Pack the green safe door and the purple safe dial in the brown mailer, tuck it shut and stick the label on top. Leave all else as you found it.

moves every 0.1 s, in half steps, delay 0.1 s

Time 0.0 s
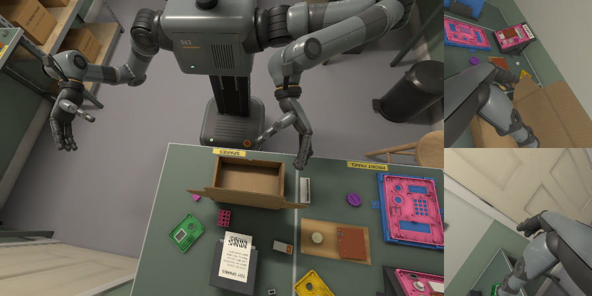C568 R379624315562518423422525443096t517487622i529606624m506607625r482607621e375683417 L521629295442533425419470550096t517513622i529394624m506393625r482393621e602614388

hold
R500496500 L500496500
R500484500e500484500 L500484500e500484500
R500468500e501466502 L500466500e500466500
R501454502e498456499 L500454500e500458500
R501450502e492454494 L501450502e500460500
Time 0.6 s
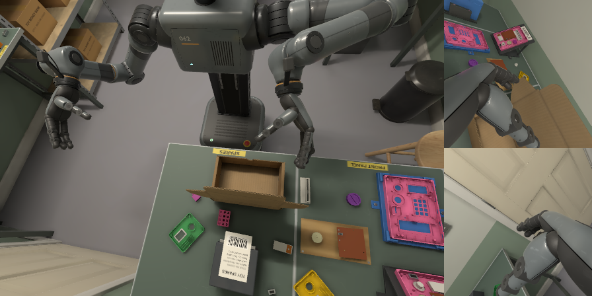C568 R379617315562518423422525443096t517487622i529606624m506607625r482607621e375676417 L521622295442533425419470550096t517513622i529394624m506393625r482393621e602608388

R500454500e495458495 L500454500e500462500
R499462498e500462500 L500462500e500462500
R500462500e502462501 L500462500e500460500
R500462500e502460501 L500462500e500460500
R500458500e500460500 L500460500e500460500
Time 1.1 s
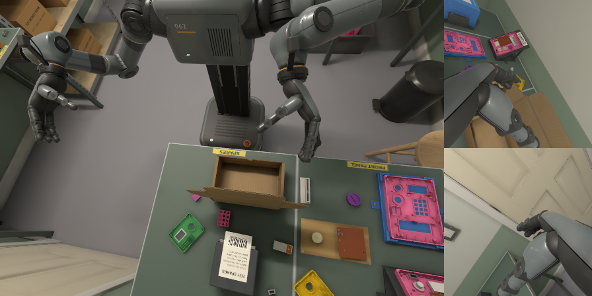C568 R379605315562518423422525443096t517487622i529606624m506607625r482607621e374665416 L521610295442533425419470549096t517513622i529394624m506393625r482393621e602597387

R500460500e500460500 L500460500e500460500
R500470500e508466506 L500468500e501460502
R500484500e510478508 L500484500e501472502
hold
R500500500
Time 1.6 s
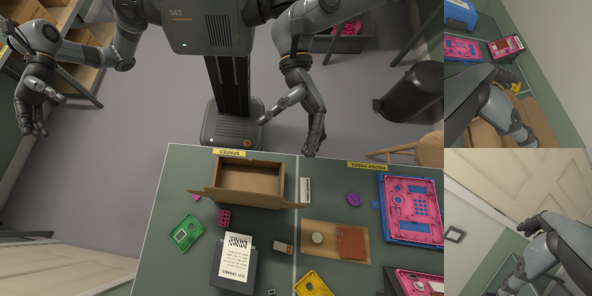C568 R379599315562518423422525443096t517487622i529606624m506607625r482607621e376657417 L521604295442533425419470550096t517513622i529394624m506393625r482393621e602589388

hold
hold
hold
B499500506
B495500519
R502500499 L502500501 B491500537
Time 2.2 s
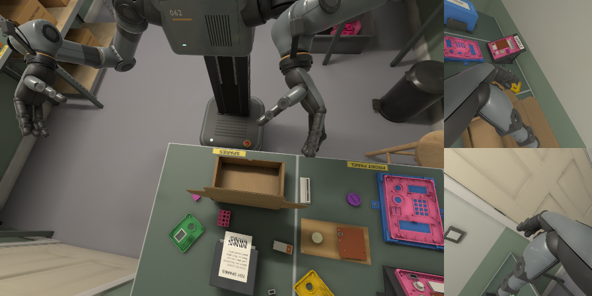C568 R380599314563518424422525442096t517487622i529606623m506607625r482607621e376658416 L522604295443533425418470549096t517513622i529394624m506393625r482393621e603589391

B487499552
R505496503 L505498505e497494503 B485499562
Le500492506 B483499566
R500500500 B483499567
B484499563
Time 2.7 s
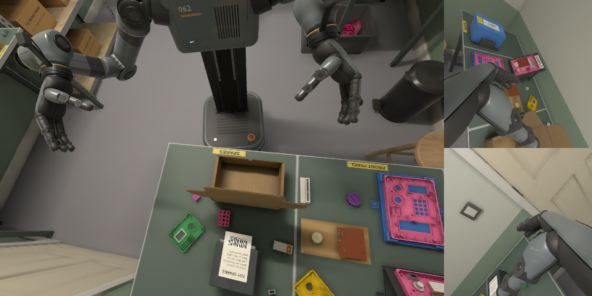C568 R406599303577518439437525427096t517487622i529606623m506607625r482607621e380657400 L549604316460533414410470530096t517513622i529394624m506393625r482393621e607588429

B486499554
B490499540
R498500499 B494500525
L497500495
R495502497 Le502506493
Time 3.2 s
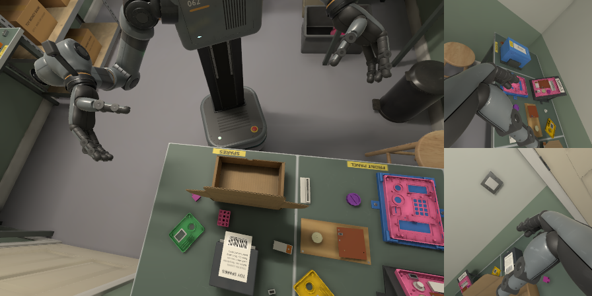C568 R427599299586518453449525418096t517487622i529606623m506607625r482607621e384657392 L565604335475533409406470515096t517513622i529394623m506393625r482393621e605588452

hold
L500500500
hold
hold
hold
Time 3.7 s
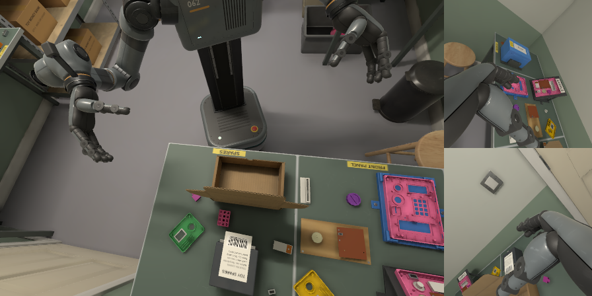C568 R426599299586518452449525418096t517487622i529606623m506607625r482607621e384658392 L565604334474533409406470516096t517513622i529394623m506393625r482393621e605589450

hold
Lm500502500
Lm500519499r501511502
Lm500544486r504542495
Li500501500m500554464r505563468
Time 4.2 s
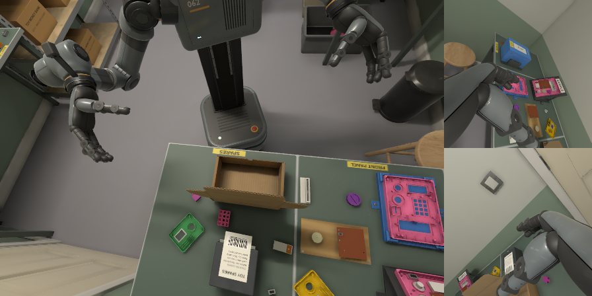C568 R426599299586518452449525418096t517487622i529606623m506607625r482607621e384658392 L565604334474533409406470515096t517513622i529394623m506407624r483401622e605589450

Lm500540458r503550450
Lm500517470r501522458
hold
Lm500501494r500501493
Lm500500496r500499495
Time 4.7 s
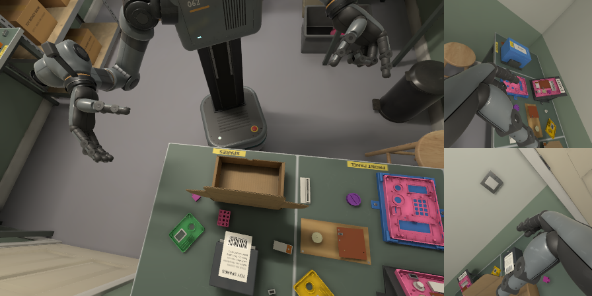C568 R426599299586518452449525418096t517487622i529606623m506607625r482607621e384658392 L565604334475533409406470515071t517513622i529395624m506456579r487461571e605589450

L502500499m500500497
R498500501 L507498496
L520498489502500499500e501510498
L533498483503498497500e505520497
L546500478503498497500e503522495
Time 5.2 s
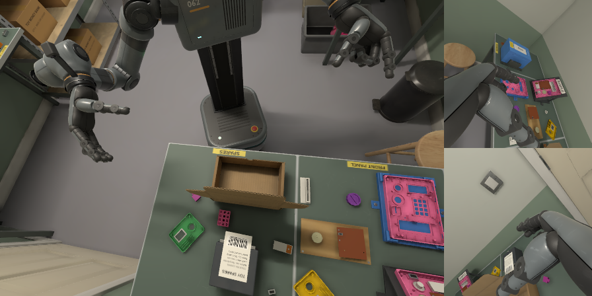C568 R425599299586518452449525418096t517487622i529606623m506607625r482607621e384658393 L568603332475534409406470515071t517513622i529395624m506456575r487460567e605592450

L557504473503498497500e503528495
L566510466505498497500e506538492
Re501498502 L571516463509500496500e508546482
Re502496506 L574528458511504495500e506552476
L569542453513506493500e504552468
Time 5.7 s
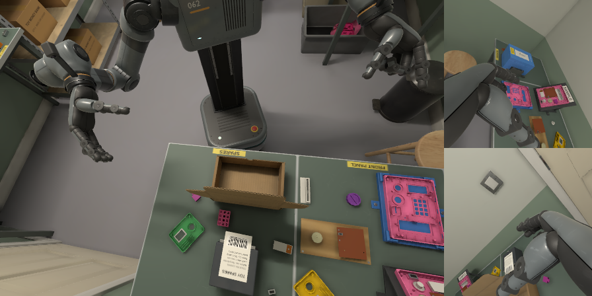C568 R425599299586518452449525418096t517487622i529606623m506607625r482607621e384657393 L585606323477540411405473513071t517513622i529395624m506456575r487460567e607602446

Re502502499 L561556449516508492500e504552460
L551566441518512491500e504550451
L535576437520516491500e502548446
L520580435520520489500e499544440
L508584436521524486500e496538437
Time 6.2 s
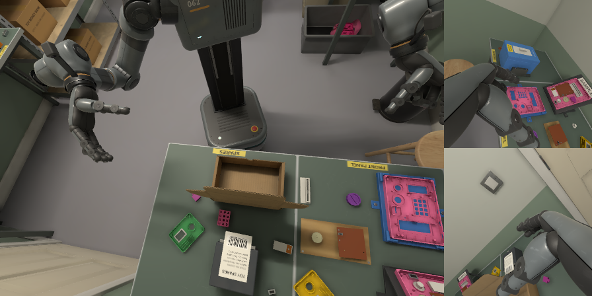C568 R426599299586518452449525418096t517487622i529606623m506607625r482607621e384658392 L599624308471557423404478520071t517513622i529395624m506456575r487460567e608616432

L494584437521526484500e493530434
L483580440520526482500
R500500500 L478572446520526480500
L475562453518524481500
L475552459514522482500e489504451
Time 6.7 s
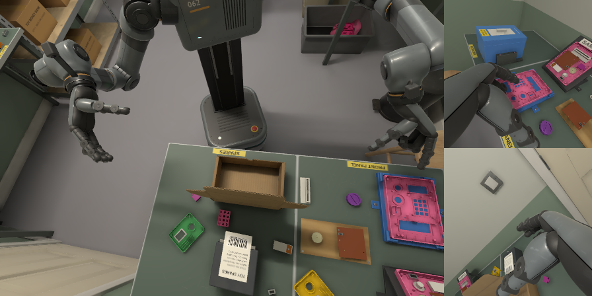C568 R426599299586518452449525418096t517487622i529606623m506607625r482607621e384658392 L596646292465575444409488540071t517513622i529395624m506456575r487460567e605622414

L477542469511520485500e492496461
L484530477509516487500e494496470
L488520487506510492500
L494508493503504495500
L499502498
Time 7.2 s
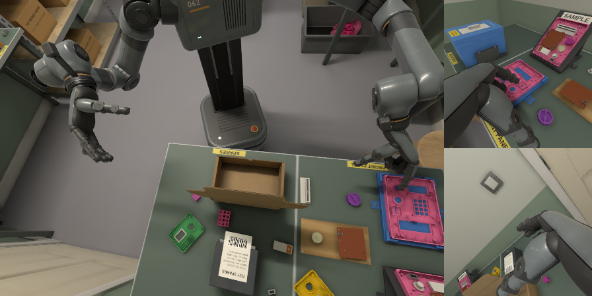C568 R426599299586518452449525418096t517487622i529606623m506607625r482607621e384658392 L591656285467584456415494552071t517513622i529395624m506456575r487460567e603622407

hold
hold
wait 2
Rm500487500r500495501
Rm500461491r502473499
Ri500499500m500444469r505441478 L498500501
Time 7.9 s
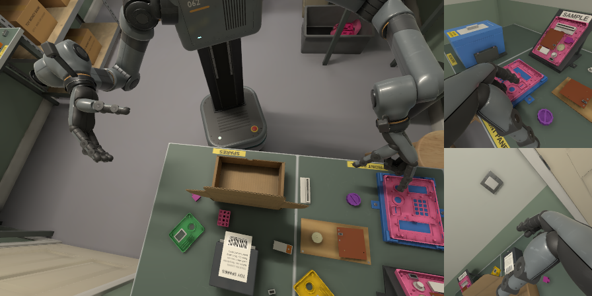C568 R426599299586518452449525418096t517487622i529606623m506598625r482603622e384658392 L591656285467584456415494552071t517513622i529395624m506456575r487460567e603622407

Rm500455455r504443453
Rm500478462r502468449
hold
Rr500499492
Rr500500498
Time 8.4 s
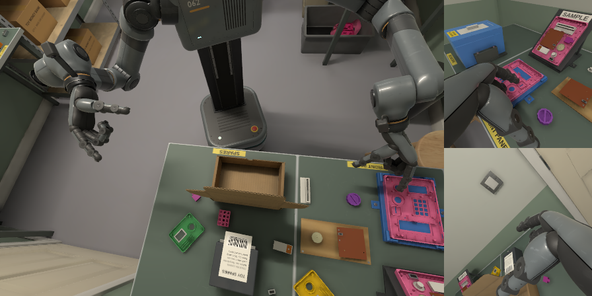C568 R426599299586518452449525418071t517487622i529605624m506544576r487540568e384658392 L591656285467584456415494552071t517513622i529395624m506456575r487460567e603622407

R501506498499498504500t500504501i500496501 L499500498t500496501i499509501
R507518488496492516500i499492502r500500498 L499504496t500490502i499515502
R514530476492486527500t500499500i500497501r500500499 L497508497t500490501i499515501
R520540466491482535500t500502501i500499501 L497510495t500488500i499513500
R523546461490478542500t500502501i500502500 L497510495t500488500i499509500
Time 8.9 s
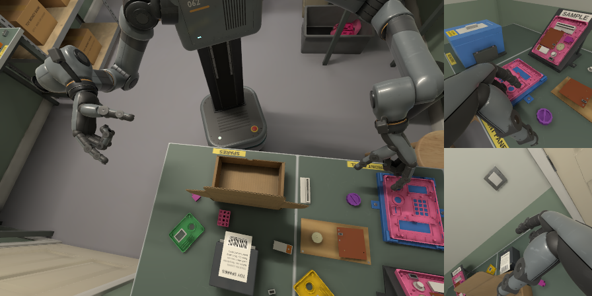C568 R428604295586529458452514413066t517489622i528600625m506543575r487540567e382656391 L591657284467584456415494552053t517503624i527411625m506456575r487460567e603623406

R525550461489478544500t500502501 L497510495t500489500
R525550462489478544500e490484478 L497508495i500506500m500500499r500500499
R525548462489478544500 L497508495t500499500i500501500m500500499
R525548462489478544500 L495510495t500498500i500502500
R525550462489476544500 L494512493i500498500m500500501
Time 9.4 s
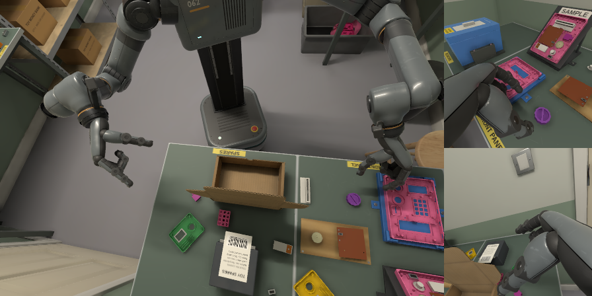C568 R435619285574560471472488405064t517491623i528600626m506543575r487540567e378650385 L590660283467584456415494552037t517491624i527420625m506456574r487460566e602624404

R525548461489476544500 L494512491r500500501
R523548461489478544500e496478462 L494514491
R523548463489478544500e501480463 L494514491
R525548462488478542500e503478462 L494514491
R523548463488478542500e505478462 L494514493
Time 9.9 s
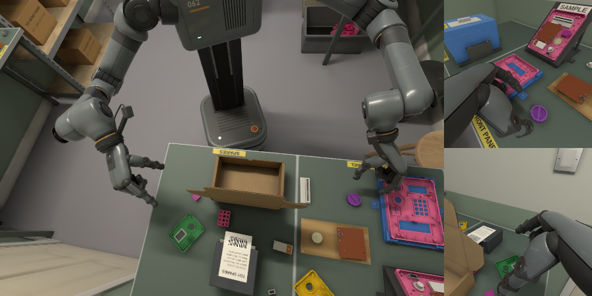C568 R441633274549584477503473404064t517491623i528600626m506543575r487540567e377643374 L588664280467584456415494552036t517489624i527418625m506456575r487460567e600626402

R523550463489478544500 L494516493
R525550462487476545500e498462459 L494514491
R526554464489476544500e491448459 L494512491
R524554465489478544500e495444456 L494510493498500501500
R524554465488478542500e498430451 L497510495
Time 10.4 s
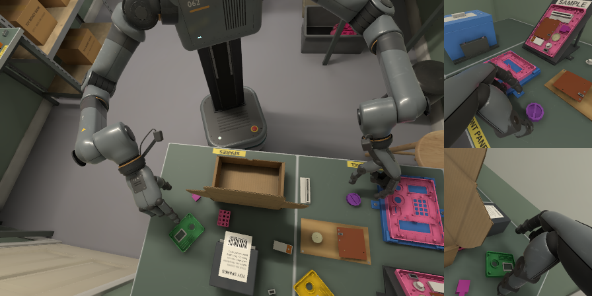C568 R447649264514596475536471411064t517491623i528600626m506543575r487540567e377632362 L586668278467584456415494552036t517489624i527418625m506456575r487460567e599628400

R524556467488478542500e501412446 L498510499
R521556470488478542500e509406446 L498508499
R514556474489478544500e519412447 L495506497
R509552477488478542500e531428451 L497506495
R506546482491480537500e531446461 L497508497
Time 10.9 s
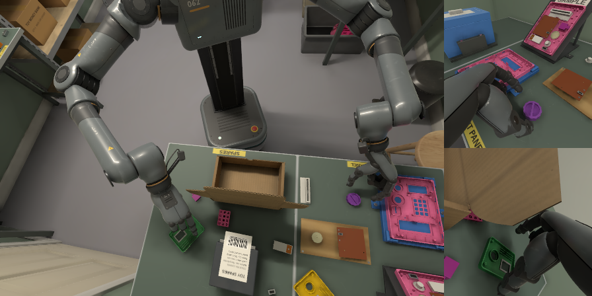C568 R451664254480591463564484425064t517491623i528600626m506543575r487540567e381609348 L585670277467583456415494552036t517489624i527418625m506456575r487460567e598629399

R504534491493484529500e524460473 L497506497
R501522498495490520500e516476483 L498506499
R500510500e510492491
hold
R502500501 L501500502
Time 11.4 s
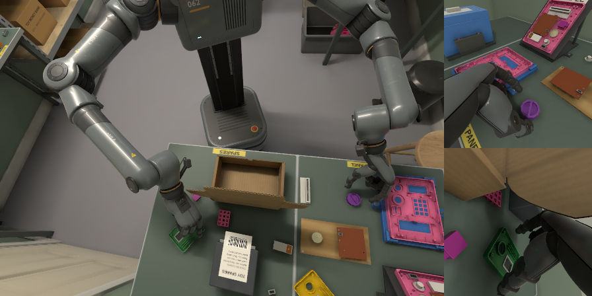C568 R451670252467584456574494433064t517491623i528600626m506543575r487540567e385603343 L585671277467583456415494552036t517489624i527418625m506456575r487460567e597629399

hold
hold
R499500498 L502500499
R499510488500498500500 L500512492
R499524473 L498526484502500499500
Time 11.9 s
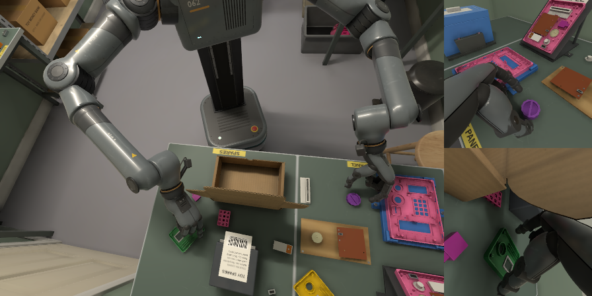C568 R451670251467584456574494433064t517491623i528600626m506543575r487540567e386604343 L585672277467583455415494552036t517489624i527418625m506456575r487460567e597630398

R494532470500498500500 L493532481
R492530477 L492528484
R491524488 L491524488
R492520494 L492518492
R493518496 Lt499500500
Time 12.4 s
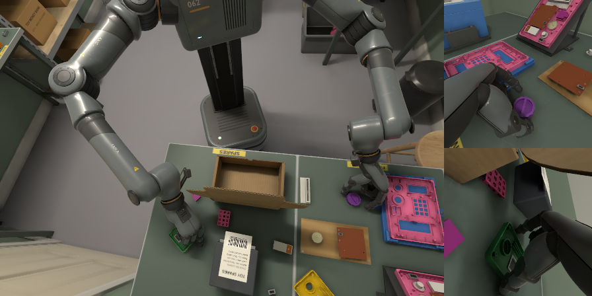C568 R450677246468584455575493434064t516491623i528600625m506543575r487540567e390604340 L584678272467583456415494552036t518489623i527418625m506456575r487460567e594632394

R493514498t501504501 L497512497t499499500i500502500
R495512497t501509501i499494500 L499510496t498494500i499507500
R496512499t501514501i499490500 Lt499489500i499512500
R496512499i499489500 L499510498t499489500i499512500
R496512499t502511500i499487500 Lt499489500i499506500
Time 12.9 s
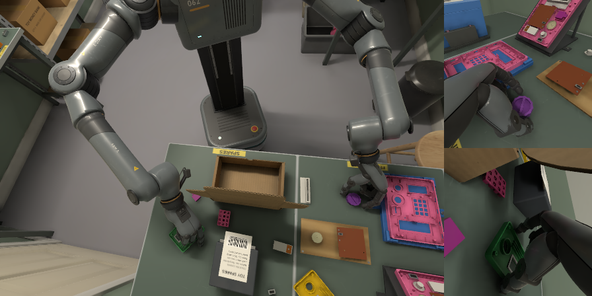C568 R450676246469584455575493434055t515499624i528598625m506543575r487540567e389603340 L583678272467583456415493552027t518486624i526428625m506456575r487460567e594632394

R498512499t502501500i500496501 L504510499t499490500i500505500
Rt502507500i499490501m500500498r500500499 Lt499496500i500502500
R498512501t502512501i499486501m500500497r500500497 L504510499t499496499i500507498m500500499r500500499
R500512500t502515500i499483500m500500497 L504510501t499491498i499512497m500500497r500500497
Rm500500497r500500497 L504510501t499487497i499513496
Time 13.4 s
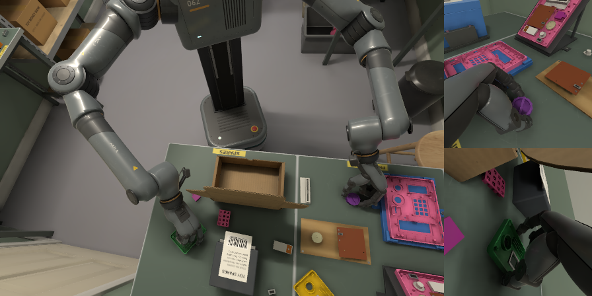C568 R450676246469584455575492434047t515505624i528593625m506543573r487540565e389603340 L583678272467583456415493552022t518483624i525433625m506456575r487460567e594632394

R498510501m500500497r500500497 Lt499487498m500500497r500500497
Rm500500497r500500497 Lt499485497i499512496m500500497r500500497
Rm500500497r500500497 Li499512497m500500497r500500497
Lm500500497r500500497
Rm500500497r500501497
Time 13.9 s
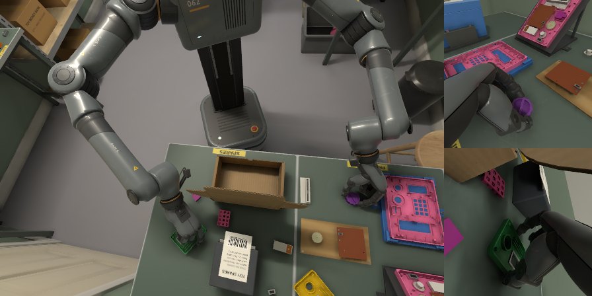C568 R450676246469584455574492434046t515505624i528592625m506544568r487540560e389603340 L583678272467583456415494552021t519482624i525435625m506456570r487460561e594632394

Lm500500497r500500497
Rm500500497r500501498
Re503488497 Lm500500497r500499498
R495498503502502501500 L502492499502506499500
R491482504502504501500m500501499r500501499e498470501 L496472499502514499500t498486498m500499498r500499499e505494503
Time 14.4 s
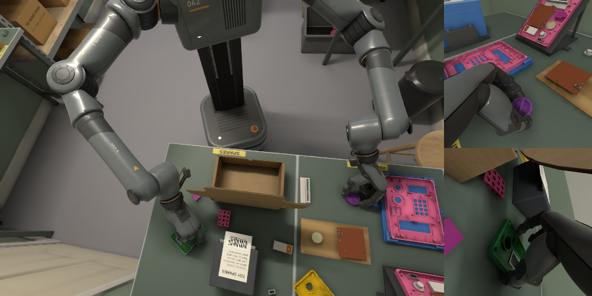C568 R450676246468584456574493433046t515505624i528592625m506544564r487542557e389602340 L583678272466584457416493553020t517482623i525435625m506456565r487459558e594631394

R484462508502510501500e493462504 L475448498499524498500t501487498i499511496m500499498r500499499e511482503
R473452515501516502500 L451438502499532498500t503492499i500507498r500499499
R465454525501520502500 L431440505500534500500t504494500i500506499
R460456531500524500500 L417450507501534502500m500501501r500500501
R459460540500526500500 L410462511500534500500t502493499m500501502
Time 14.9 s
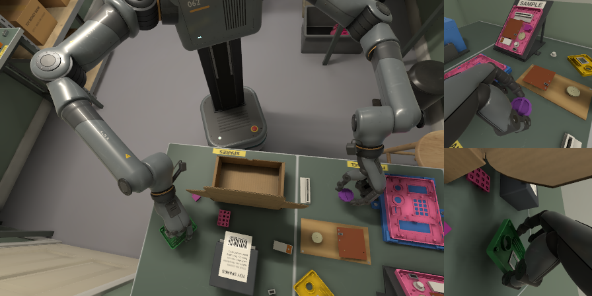C568 R442665251461584461563493423047t515505624i528592625m506545564r486543556e384593344 L568663273456584468434493575021t517482624i525434625m506455563r486458557e596627393

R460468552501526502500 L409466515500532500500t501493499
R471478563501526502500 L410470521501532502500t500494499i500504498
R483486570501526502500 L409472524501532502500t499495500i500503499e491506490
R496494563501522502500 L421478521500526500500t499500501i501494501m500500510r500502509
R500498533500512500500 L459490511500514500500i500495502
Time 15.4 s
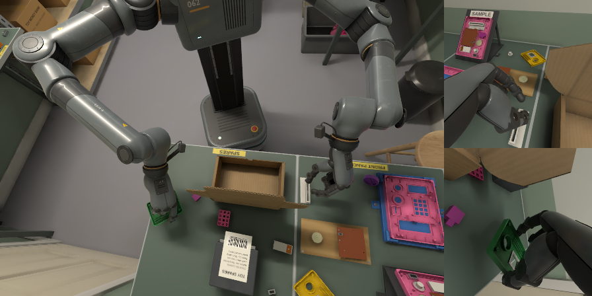C568 R435659268453583471543493410047t515505624i528592625m506545564r486543556e377588351 L543655279449584482458494590008t517473623i525440623m506456568r487459560e594627390

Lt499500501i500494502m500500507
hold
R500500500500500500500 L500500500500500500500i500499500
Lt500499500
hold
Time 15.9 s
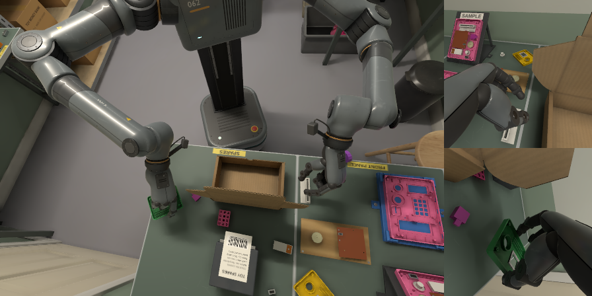C568 R435659269453584472542493409047t515505624i528592625m506545564r486543556e377588351 L542655279449584483460493591011t517473624i525435625m506456575r487460567e594627390

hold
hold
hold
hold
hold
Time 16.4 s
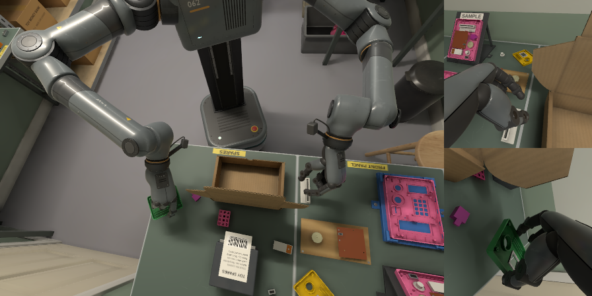C568 R435659269453584472542493409047t515505624i528592625m506545564r486543556e377588351 L542655279449584483460493591010t517472624i525435625m506456575r487460567e594627390

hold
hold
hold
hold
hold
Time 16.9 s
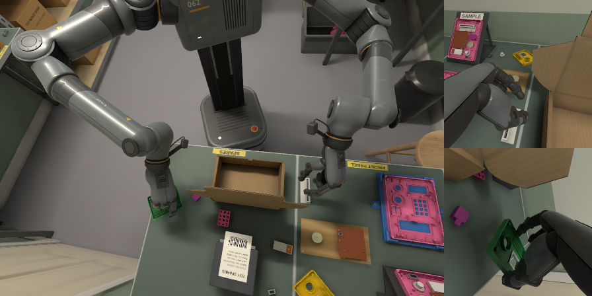C568 R435659269453584472542493409047t515505624i528592625m506545564r486543556e377588351 L542655279449584483460493591010t517472624i525435625m506456575r487460567e594627390

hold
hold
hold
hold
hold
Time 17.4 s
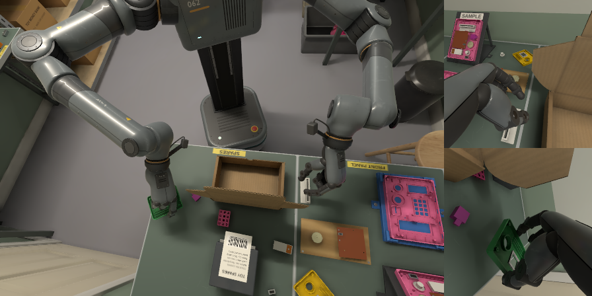C568 R435659269453584472542493409047t515505624i528592625m506545564r486543556e377588351 L542655279449584483460493591010t517472624i525435625m506456575r487460567e594627390

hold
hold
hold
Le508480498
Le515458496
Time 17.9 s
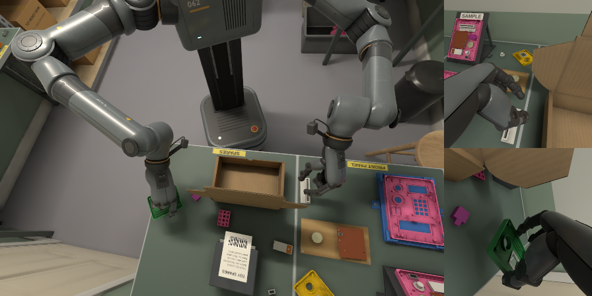C568 R435659269453584472542493409047t515505624i528592625m506545564r486543556e377588351 L542655279448584483460493591010t517472624i525435625m506456575r487460567e595625390

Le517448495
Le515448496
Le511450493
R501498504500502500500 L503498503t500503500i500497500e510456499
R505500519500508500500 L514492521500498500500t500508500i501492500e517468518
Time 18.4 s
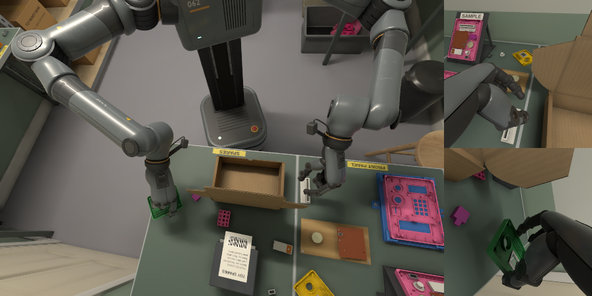C568 R435659269453584472541493409047t515505624i528592625m506545564r486543556e377588351 L542655280449584483459493591011t517473624i525434625m506456575r487460567e599612389

R508500539500516500500 L529490540500496500500t500513500i501487500e525478539
R514496562500518500500 L548488564500492500500t500514500i501486500
R524492578498518501500 L561492583500490500500i501491500
R541486578498518501500 L570504595501490498500
R557480570501518502500 L576516602501488498500
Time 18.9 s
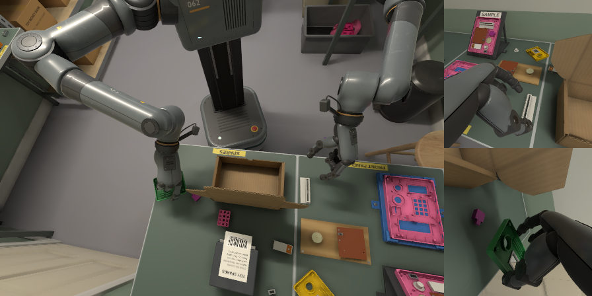C568 R440658286450584479526492404047t515505624i528592625m506545564r486543556e379588349 L556653298451585479452494588035t516489624i527418625m506456575r487460567e608602409

R574478555501516502500 L578532604502486499500
R585476540501514502500 L580542601502488499500
R591478524500514500500 L579548597502488499500
R596482512500514500500e599510443 L578552593502488499500
R598486502502512499500e607488452 L577558592502488499500
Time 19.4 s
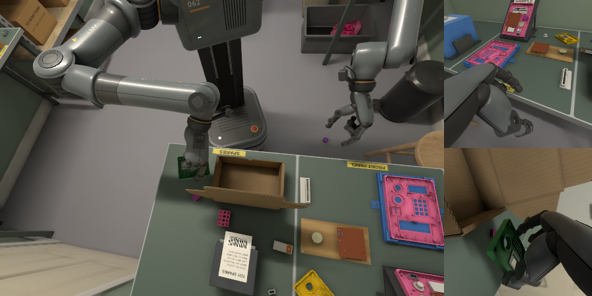C568 R464652297447584487512492401047t515505624i528592625m506545564r486543556e399591335 L578665326455585474441494581036t516489624i527418625m506456575r487460567e607583434

R597488491500510500500e615468464 L579562589502486499500
R594490482500510500500e611470475 L579564589502486499500
R593492476500510500500e606482487 L578562585502488499500
R584496472500510500500 L569558577502490499500
R575502470498510501500 L564558570501488498500
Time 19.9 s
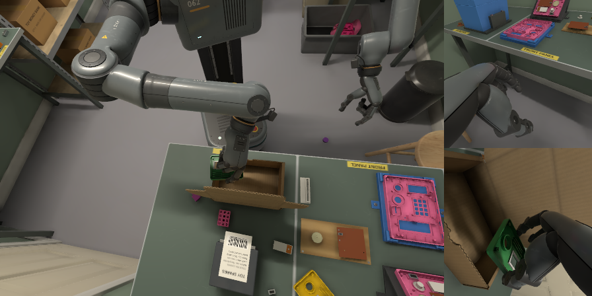C568 R489650292445583493502493400047t515505624i528592625m506545564r486543556e429586328 L599682349459586469432493573036t516489624i527418625m506456575r487460567e603575440

R570504467498510499500 L564560570501488498500
R570506465499510498500t501513500 L569566577502486499500
R558506470499510498500 L573572582502486499500
R542504479498510499500 L571574585501486498500
R524502488498508499500 L570574585501486498500
